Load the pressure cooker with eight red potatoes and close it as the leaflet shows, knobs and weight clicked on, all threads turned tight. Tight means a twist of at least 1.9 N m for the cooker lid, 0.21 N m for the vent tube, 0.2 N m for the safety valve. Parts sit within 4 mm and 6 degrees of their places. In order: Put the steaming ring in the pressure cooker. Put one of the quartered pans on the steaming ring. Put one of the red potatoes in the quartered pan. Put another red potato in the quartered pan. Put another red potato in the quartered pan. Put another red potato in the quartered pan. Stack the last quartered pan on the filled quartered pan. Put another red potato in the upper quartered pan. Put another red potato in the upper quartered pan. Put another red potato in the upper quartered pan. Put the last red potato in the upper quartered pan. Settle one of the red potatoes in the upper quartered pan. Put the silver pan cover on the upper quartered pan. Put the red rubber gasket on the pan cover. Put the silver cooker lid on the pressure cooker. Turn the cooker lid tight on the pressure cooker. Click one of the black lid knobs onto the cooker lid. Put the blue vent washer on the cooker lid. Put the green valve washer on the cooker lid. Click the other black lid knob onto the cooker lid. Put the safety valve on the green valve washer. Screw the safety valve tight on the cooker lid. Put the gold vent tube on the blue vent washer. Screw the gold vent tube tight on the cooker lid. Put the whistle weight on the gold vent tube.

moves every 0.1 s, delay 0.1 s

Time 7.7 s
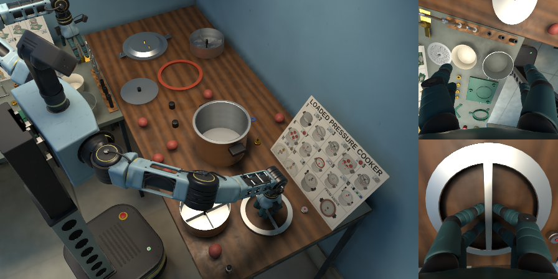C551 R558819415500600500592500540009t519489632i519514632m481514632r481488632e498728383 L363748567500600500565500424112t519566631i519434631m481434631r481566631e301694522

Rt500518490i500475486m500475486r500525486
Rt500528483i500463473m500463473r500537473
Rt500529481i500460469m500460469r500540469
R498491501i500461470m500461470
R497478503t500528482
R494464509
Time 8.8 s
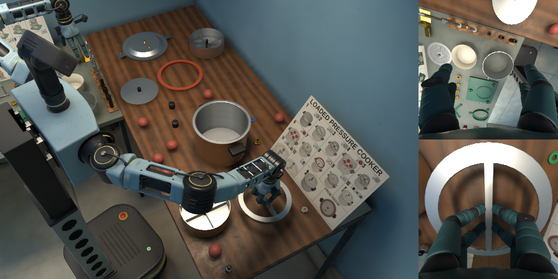C551 R555801421500600500591500541005t519490630i519511631m481511631r481490631e496722378 L363748567500600500565500424112t519566631i519434631m481434631r481566631e301694522

R482447532e500481504
R481446533e502481509
R478449537500499501500e502483512
R475452544e504481520
R470460553500499501500
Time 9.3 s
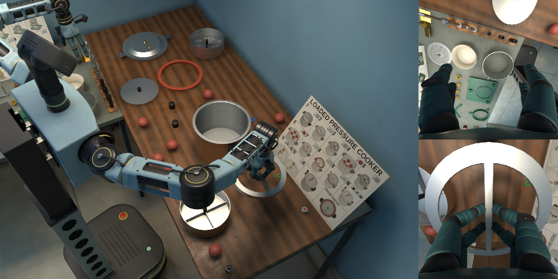C551 R548780435501600500591499542005t519490630i519511631m481511631r481490631e496715379 L363748567500600500565500424112t519566631i519434631m481434631r481566631e301694522

R466469562500498500500
R463477566
R462481568500498500500
R461483568t500527483i500461469e502486550
R462484568501498501500e499486553
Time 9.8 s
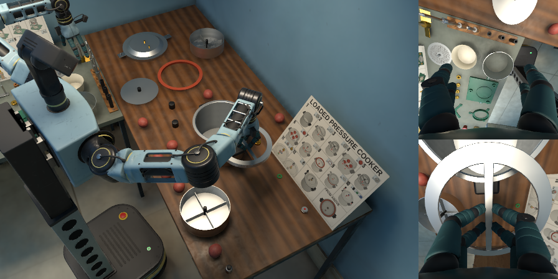C551 R535768460500600500590500543005t519490630i519511631m481511631r481490631e499708392 L363748567500600500565500424112t519566631i519434631m481434631r481566631e301694522

R463485565
R466486561501498500500
R470489552
R476493542
R483496528
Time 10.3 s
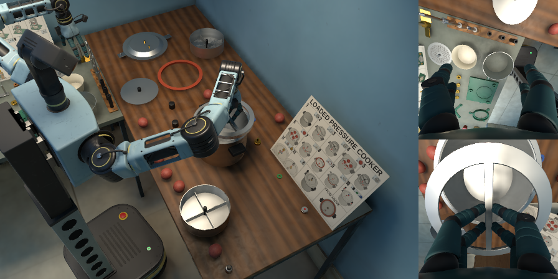C551 R521762486500600499589500545005t519490630i519511631m481511631r481490631e497704413 L363748567500600500565500424112t519566631i519434631m481434631r481566631e301694522

R491498514
hold
hold
hold
hold
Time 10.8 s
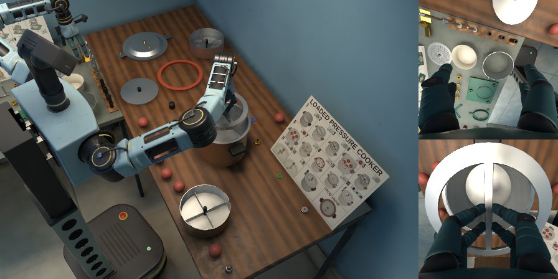C551 R517761494500600500589500546005t519490630i519511631m481511631r481490631e496704420 L363748567500600500565500424112t519566631i519434631m481434631r481566631e301694522

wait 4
R500499498
hold
hold
R499514498
R498530498501499500500e503510501
R498546498t500527484m500461469e504516501
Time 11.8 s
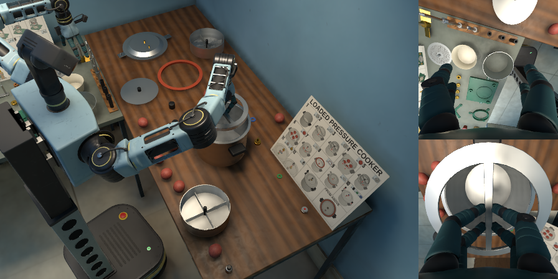C551 R517764494500600500589500546005t519490630i519511631m481511631r481490631e496704420 L363748567500600500565500424112t519566631i519434631m481434631r481566631e301694522

R499552498e504519504
R499555498e503521504
R500556498
R499556498
R500557498
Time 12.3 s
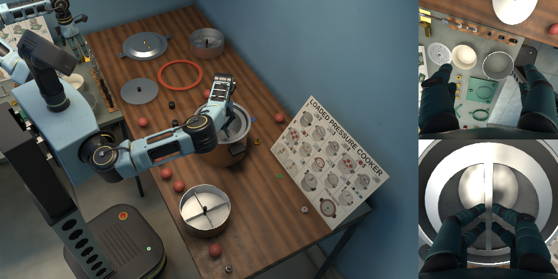C551 R517786494500600500589500546005t519490630i519511631m481511631r481490631e498712421 L363748567500600500565500424112t519566631i519434631m481434631r481566631e301694522

R499557498
R500556498e498528513
R499552499e496526512
R500547499e495524512
R499535499
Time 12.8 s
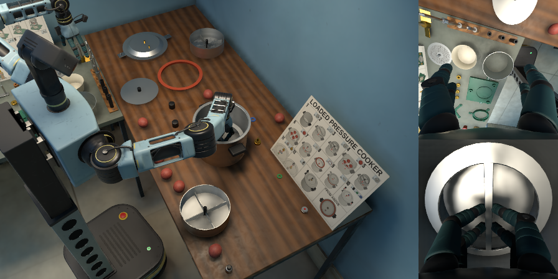C551 R517809494500600500589500546005t519490630i519511631m481511631r481490631e497724425 L363748567500600500565500424112t519566631i519434631m481434631r481566631e301694522

R500524498
R500512498
hold
hold
hold
